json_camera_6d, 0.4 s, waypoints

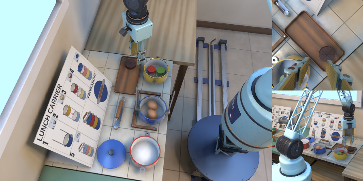R 5 -172 1136, 0 51 86, -49 -75 45, 51. Camera 1836, 1 -51 -86
{"arm": {"position": [0.005, -0.172, 1.136], "rotation": [-0.874, 0.417, -0.249, -0.486, -0.751, 0.448], "gripper": 0.051}}

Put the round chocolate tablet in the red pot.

{"arm": {"position": [-0.029, -0.184, 1.150], "rotation": [-0.695, 0.617, -0.370, -0.719, -0.605, 0.341], "gripper": 0.051}}
